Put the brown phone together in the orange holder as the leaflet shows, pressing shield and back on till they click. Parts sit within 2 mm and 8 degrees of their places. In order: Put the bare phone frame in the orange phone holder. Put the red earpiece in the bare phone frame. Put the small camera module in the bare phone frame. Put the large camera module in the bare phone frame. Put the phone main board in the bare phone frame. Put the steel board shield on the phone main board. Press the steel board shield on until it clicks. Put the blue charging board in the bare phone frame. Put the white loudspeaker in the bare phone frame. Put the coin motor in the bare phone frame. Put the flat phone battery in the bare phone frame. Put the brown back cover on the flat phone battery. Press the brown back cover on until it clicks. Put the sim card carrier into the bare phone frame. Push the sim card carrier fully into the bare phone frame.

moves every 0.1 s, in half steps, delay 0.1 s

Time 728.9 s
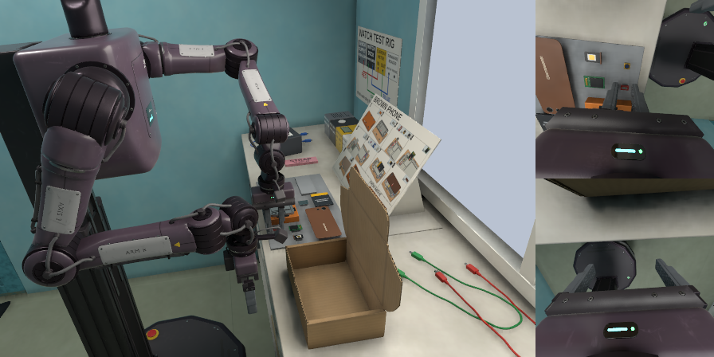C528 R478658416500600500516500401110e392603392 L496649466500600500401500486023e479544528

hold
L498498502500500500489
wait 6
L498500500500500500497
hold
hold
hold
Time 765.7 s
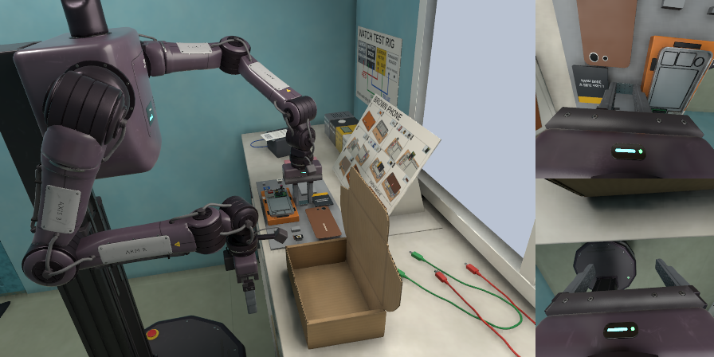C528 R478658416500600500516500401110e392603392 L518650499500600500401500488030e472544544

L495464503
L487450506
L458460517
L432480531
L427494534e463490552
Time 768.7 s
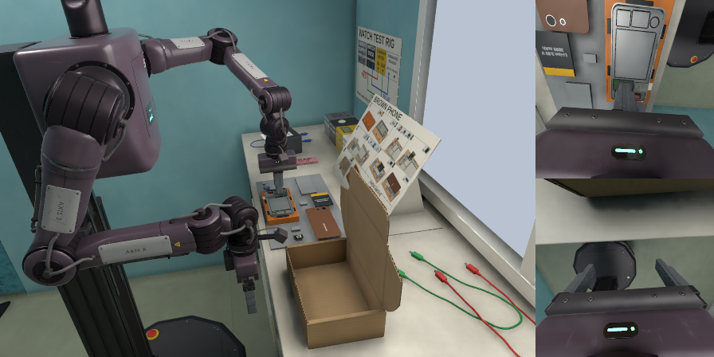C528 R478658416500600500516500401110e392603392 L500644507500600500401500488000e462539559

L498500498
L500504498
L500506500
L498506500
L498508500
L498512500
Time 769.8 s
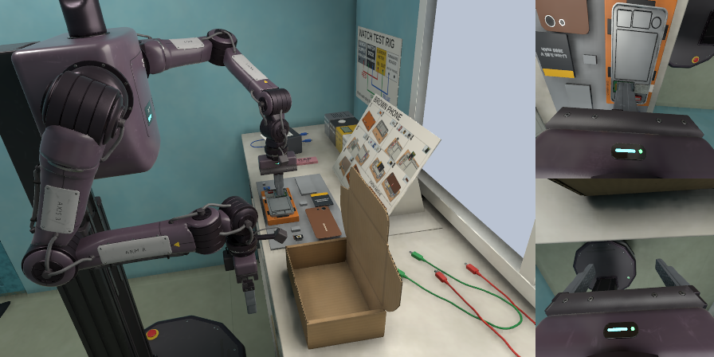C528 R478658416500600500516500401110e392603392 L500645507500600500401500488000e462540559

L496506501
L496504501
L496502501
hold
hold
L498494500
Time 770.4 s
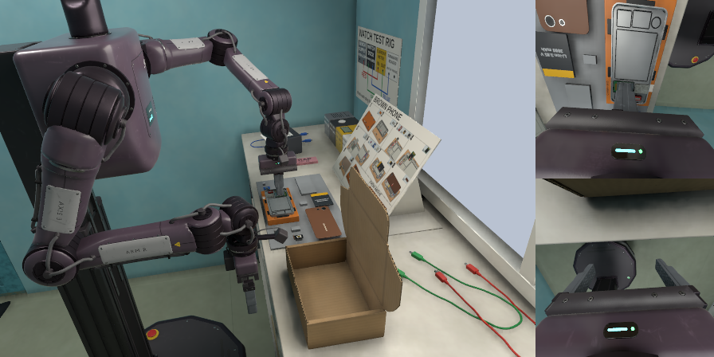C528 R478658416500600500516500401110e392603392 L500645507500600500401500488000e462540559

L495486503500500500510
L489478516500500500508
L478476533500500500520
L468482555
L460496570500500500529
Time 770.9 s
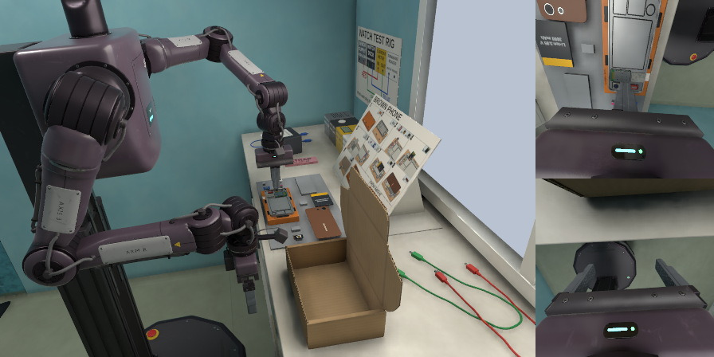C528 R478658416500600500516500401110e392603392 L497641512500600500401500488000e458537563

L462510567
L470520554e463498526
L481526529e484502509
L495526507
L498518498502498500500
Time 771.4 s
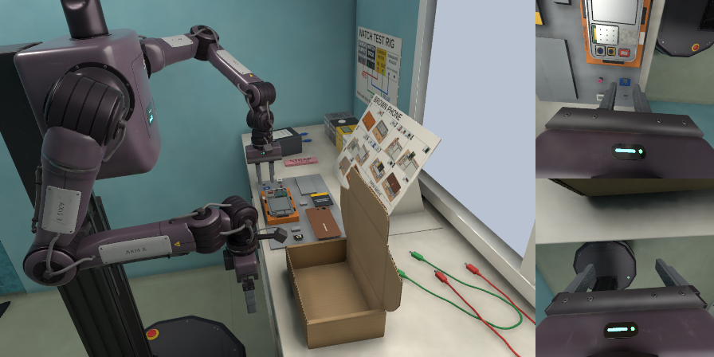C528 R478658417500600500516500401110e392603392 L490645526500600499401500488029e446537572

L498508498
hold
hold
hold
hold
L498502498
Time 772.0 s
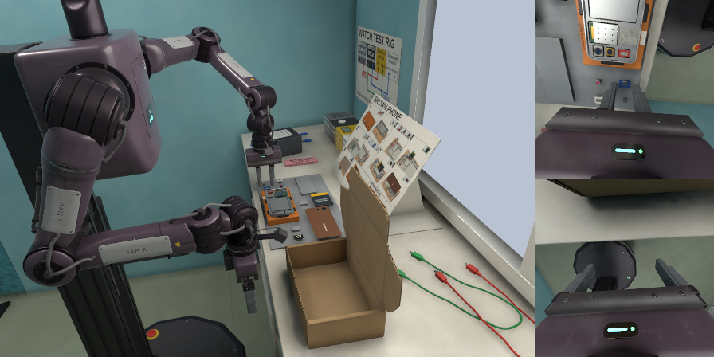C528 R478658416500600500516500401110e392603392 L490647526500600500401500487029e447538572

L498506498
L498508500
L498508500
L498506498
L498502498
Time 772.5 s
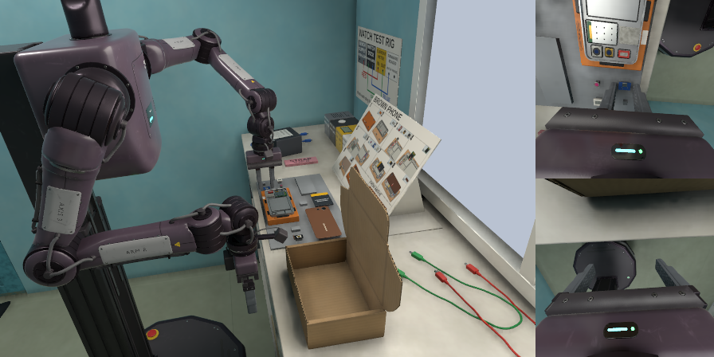C528 R478658416500600500516500401110e392603392 L489650526500600500401500487029e447539571

hold
hold
L498500500500502500490
hold
hold
L500498498
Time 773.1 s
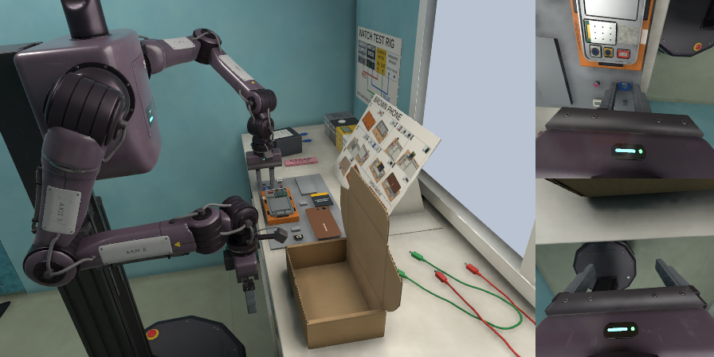C528 R478658416500600500516500401110e392603392 L489650526500600500401500488025e448539571

hold
L498498498
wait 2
L498490498
L498480498
L501462492
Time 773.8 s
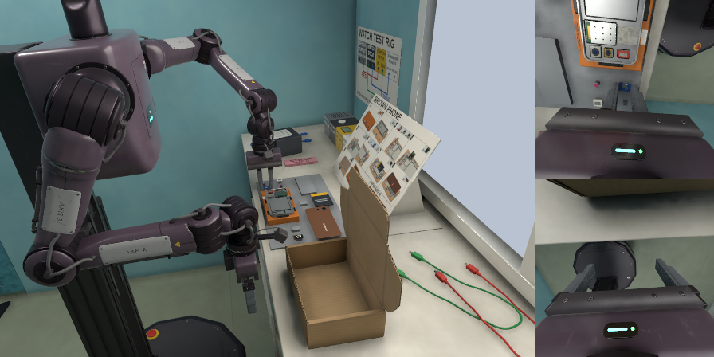C528 R478658416500600500516500401110e392603392 L489649526500600500401500488021e447539571

L503450480
L509462447
L519484414
L522496398500500500500e573502442
L522498396
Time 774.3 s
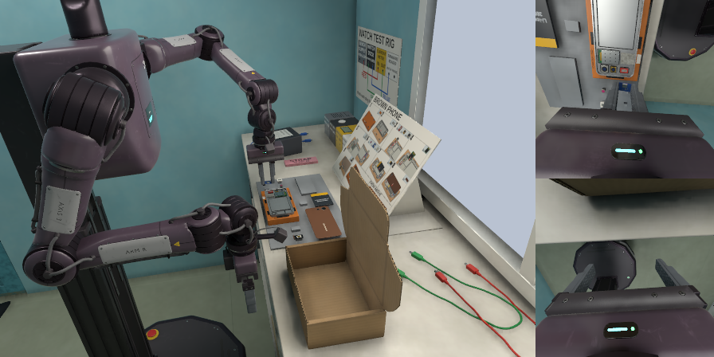C528 R478658417500600500516500401110e392603392 L492641515500600500401500488021e453537567

L522498398
L521500400
L520502410
L515506425
L508516453
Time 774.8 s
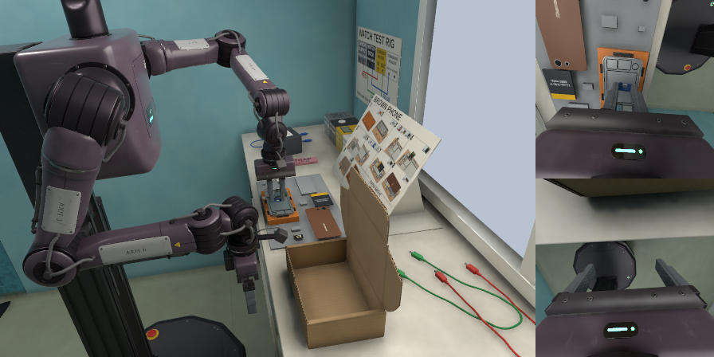C528 R478658416500600500516500401110e392603392 L499641488500600500401500488021e470540548

L503524480e512508476
L501520496e503506492
L498508502e500506498
L498502502
hold
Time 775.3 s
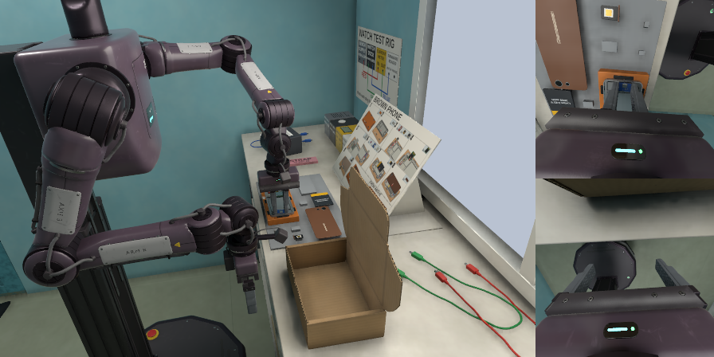C528 R478658416500600500516500401110e392603392 L500646482500600500401500488021e474543542

hold
hold
hold
hold
hold
L498498500500500500506
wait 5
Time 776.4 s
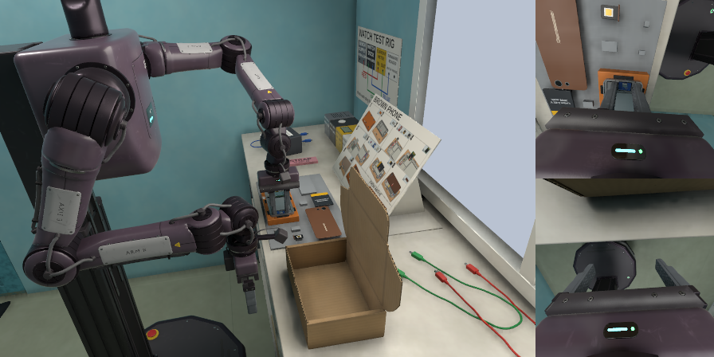C528 R478658416500600500516500401110e392603392 L500646482500600500401500488027e474543542

hold
hold
L498492500
L498488498500500500473
L498490498
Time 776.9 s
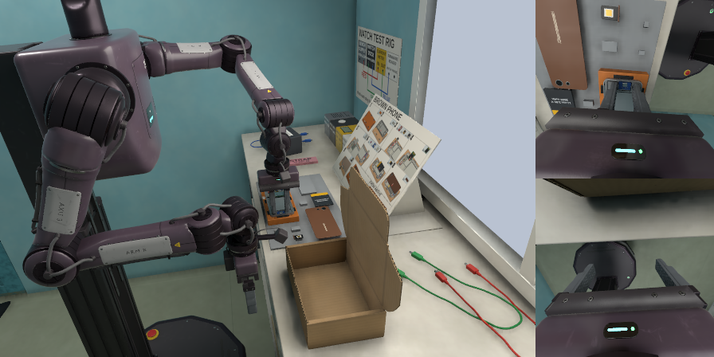C528 R478658416500600500516500401110e392603392 L500645482500600500401500488027e474542542

hold
hold
hold
hold
hold
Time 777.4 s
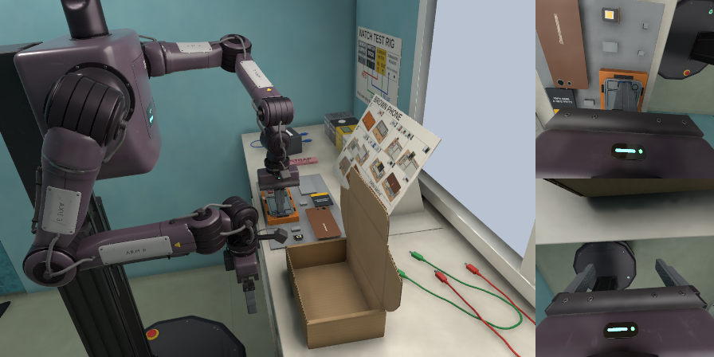C528 R478658416500600500516500401110e392603392 L500644481500600500401500488000e474542542

L498502500
L498506500
L498506500
L498504500
L498504502
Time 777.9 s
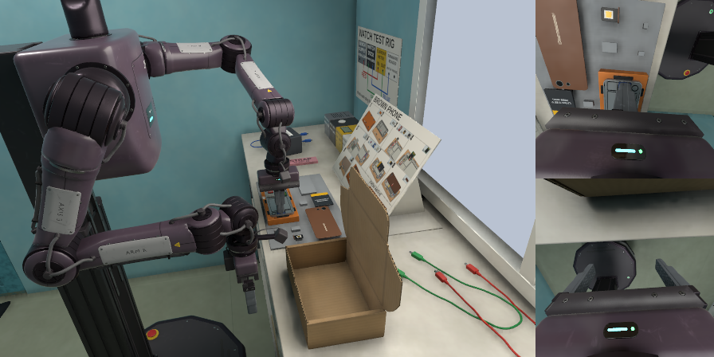C528 R478658416500600500516500401110e392603392 L500645481500600500401500488000e474542542

hold
hold
hold
L500500500
L500494500
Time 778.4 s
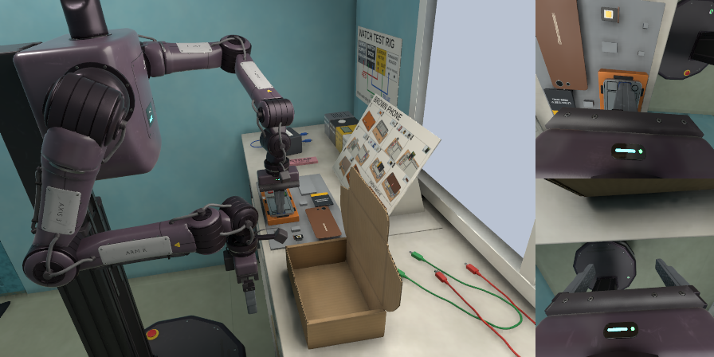C528 R478658416500600500516500401110e392603392 L500645481500600500401500488000e474543542

L500494498
L499496496
L499500496
L498502500
L498502502
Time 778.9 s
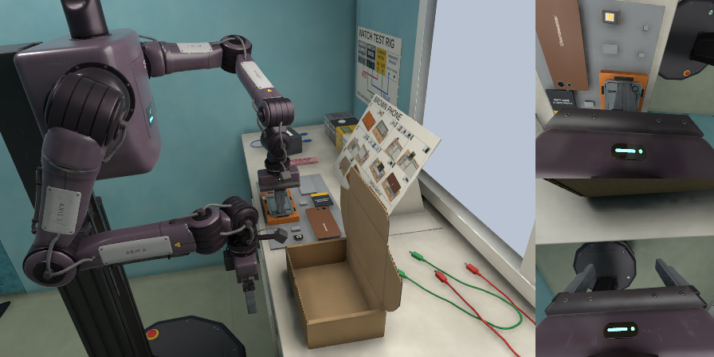C528 R478658416500600500516500401110e392603392 L500644481500600500401500488000e474542541

L498502500
L498502500
hold
hold
L498502502
hold
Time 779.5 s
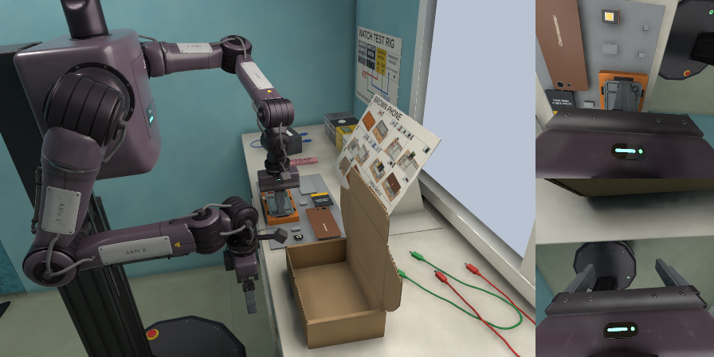C528 R478658416500600500516500401110e392603392 L500645481500600500401500488000e474543541

L497500504
hold
L497500504
L498500502
hold
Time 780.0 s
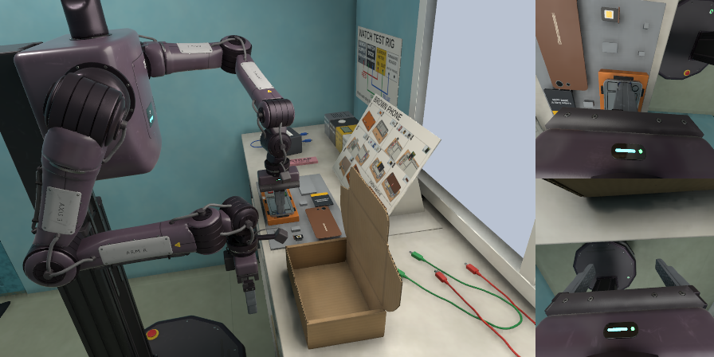C528 R478658416500600500516500401110e392603392 L500645481500600500401500488000e474543542

L498500500
L498502500
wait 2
L498494500
L499488504500500500510
L499478518500500500506
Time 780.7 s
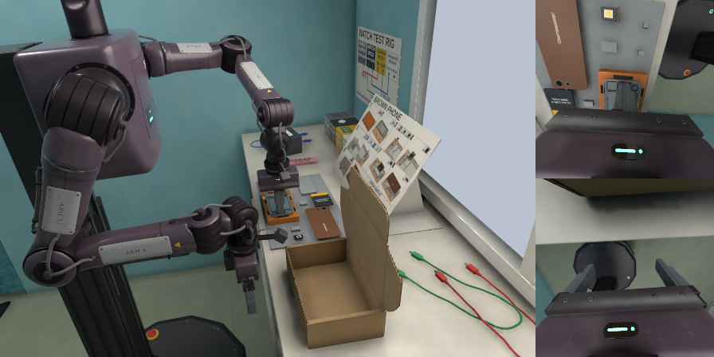C528 R478658416500600500516500401110e392603392 L500644481500600500401500488000e474543542

L497474540500500500508
L499482567
L499494587500502500512e464484557
L499500597e457482560
L501498600500500500515e451484559
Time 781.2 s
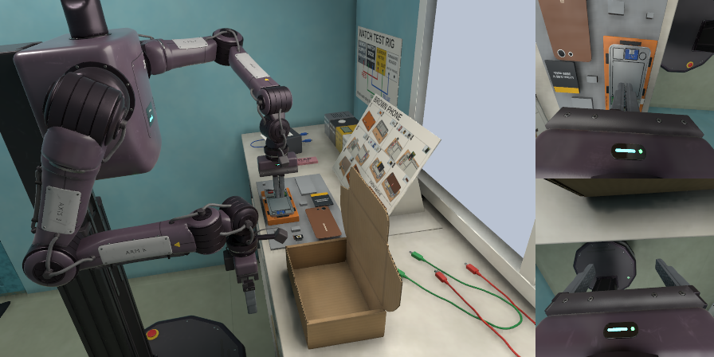C528 R478658416500600500516500401110e392603392 L500641498500600500401500488002e467539552

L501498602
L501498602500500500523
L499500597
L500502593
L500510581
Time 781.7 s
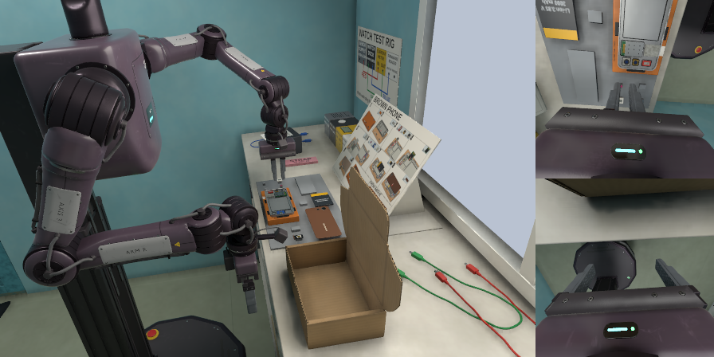C528 R478658416500600500516500401110e392603392 L501641526500600499401500488022e453536567

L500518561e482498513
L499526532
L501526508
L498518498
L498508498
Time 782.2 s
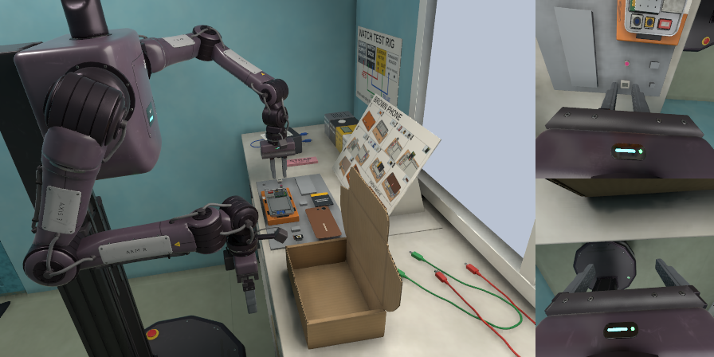C528 R478658416500600500516500401110e392603392 L501647537500600500401500488025e448537571

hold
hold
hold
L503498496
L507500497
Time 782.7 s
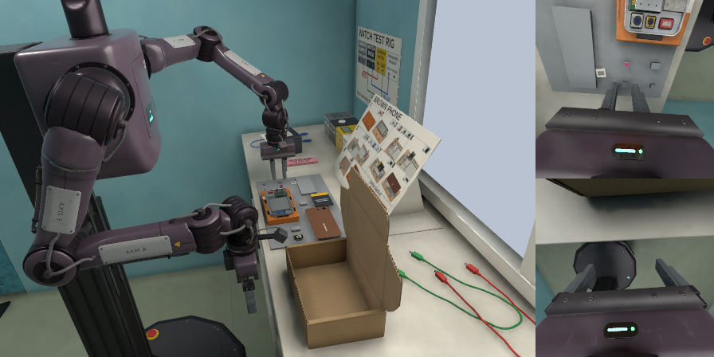C528 R478658416500600500516500401110e392603392 L501648537500600500401500488025e449537571

L509504497500498500500
L509506495500496500500
L505504497
L500502498
L498502500
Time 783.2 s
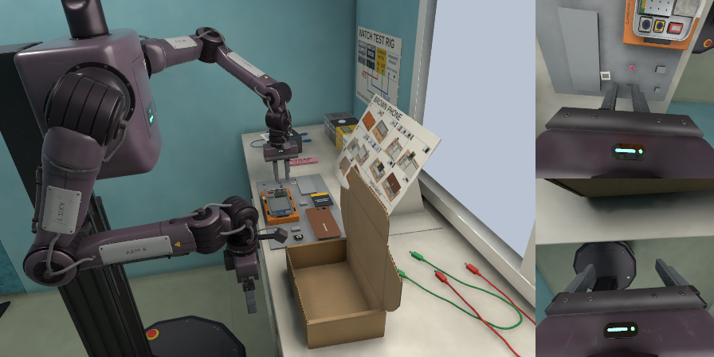C528 R478658416500600500516500401110e392603392 L503649537500600500401500487025e450538569

hold
hold
hold
L498498498500500498489
hold
hold
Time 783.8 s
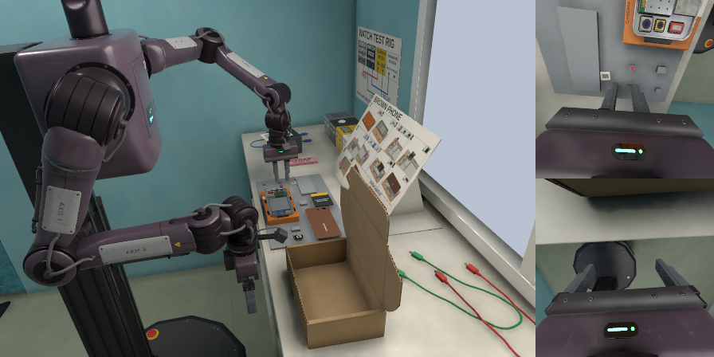C528 R478658416500600500516500401110e392603392 L503649537500600500401500487025e450539569

hold
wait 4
L498498498500500500511
hold
hold
L498498500
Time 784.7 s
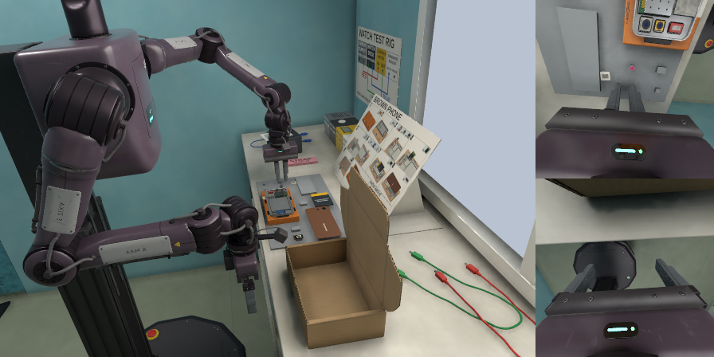C528 R478658416500600500516500401110e392603392 L503649537500600500401500487014e450539570

hold
hold
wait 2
L498494498
L498490498
L492490499502502500500
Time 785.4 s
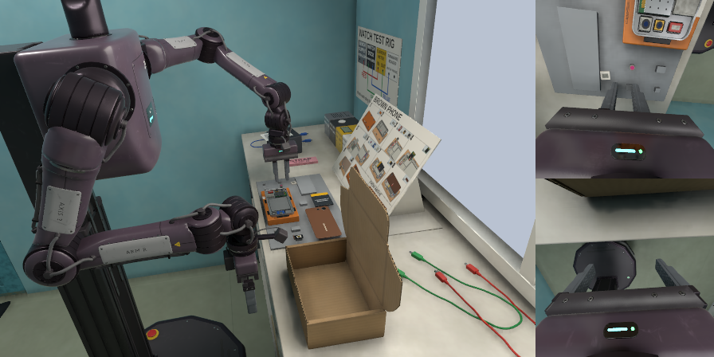C528 R478658416500600500516500401110e392603392 L503649537500600500401500487025e450538570

L488492500
L488494500500502500500
L492498501500502500500
hold
L498498500
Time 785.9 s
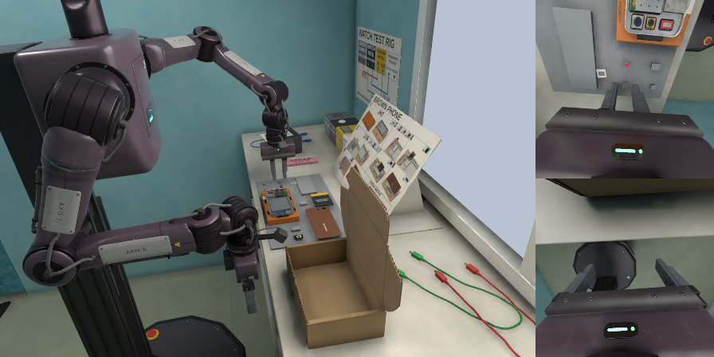C528 R478658416500600500516500401110e392603392 L501648537500600500401500488025e449538571

hold
hold
L498492498
L498486498500502500500
L500486498500510500500
L505490497500520500500
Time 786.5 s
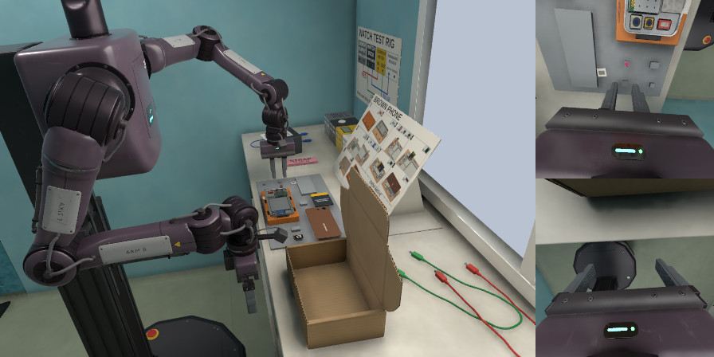C528 R478658416500600500516500401110e392603392 L501646537500600500400500490025e448537571

L505494495500528500500
L507494495500532500500
L507496495500534500500
L507496495500534500500
L507496495500534500500e514488490
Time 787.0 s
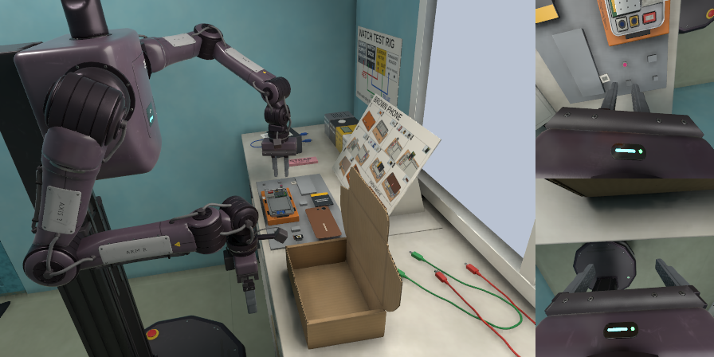C528 R478658416500600500516500401110e392603392 L503645537500600500402500519025e450536570

L507496495500534500500
L507498495500536500500
L509498495500536498500
L507498495500534498500
L507498495500534500500
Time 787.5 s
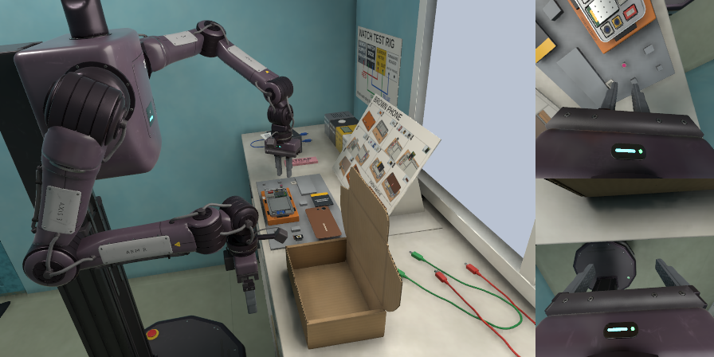C528 R478658416500600500516500401110e392603392 L506644536500600500414500551025e453533568

L507498495500536500500
L507500495500536500500e507508495
L507500497500534500500
L505500497500534500500
L507498495500536498500
